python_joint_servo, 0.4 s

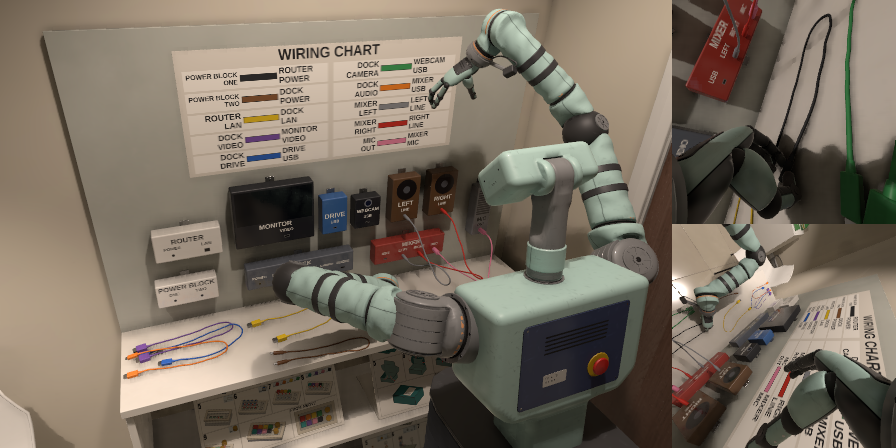R joints 141 44 -69 50 144 -116 -1, 534 -82 606, 44 -29 -85, 27 94 -19, 81, tips 13 -10 103, 18 89 104, 3 90 105. L joints 80 53 -95 113 47 -73 91, 506 134 -1, 12 25 -96, -89 45 0, 2, tips 14 -28 90, 15 -49 91, 5 -36 61. Torso joints 205. Base. Camera -504 613 921, 82 -31 -48, -35 -94 1
right.servo_j([2.462, 0.764, -1.197, 0.868, 2.521, -2.028, -0.022])
right.gripper.move(0.081)
right.move_thumb(0.013, -0.010, 0.103)
right.move_index(0.018, 0.089, 0.104)
right.move_middle(0.003, 0.090, 0.105)
left.servo_j([1.399, 0.918, -1.654, 1.967, 0.824, -1.267, 1.584])
left.gripper.move(0.002)
left.move_thumb(0.014, -0.028, 0.090)
left.move_index(0.015, -0.049, 0.091)
left.move_middle(0.005, -0.036, 0.061)
torso.move(0.205)
base.move(0.000, 0.000, 0.000)

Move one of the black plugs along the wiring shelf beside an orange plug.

right.servo_j([2.462, 0.765, -1.197, 0.869, 2.522, -2.028, -0.021])
left.servo_j([1.419, 0.932, -1.645, 1.989, 0.856, -1.282, 1.579])
left.gripper.move(0.000)
left.move_thumb(0.016, -0.041, 0.084)
left.move_index(0.018, -0.036, 0.084)
left.move_middle(0.005, -0.036, 0.057)
